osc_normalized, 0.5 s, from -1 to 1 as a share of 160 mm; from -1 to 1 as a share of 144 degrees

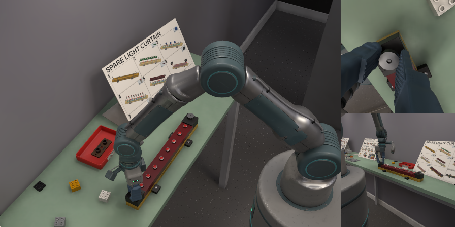R 542 189 65, 0 0 -100, 68 -73 0, 25. Base. Camera 75 899 1276, 30 -64 -71, -91 -42 0

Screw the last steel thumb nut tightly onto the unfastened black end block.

[0.018, -0.003, 0.005, -0.001, 0.000, 0.048, 0.20, 0.000, 0.000, 0.000]
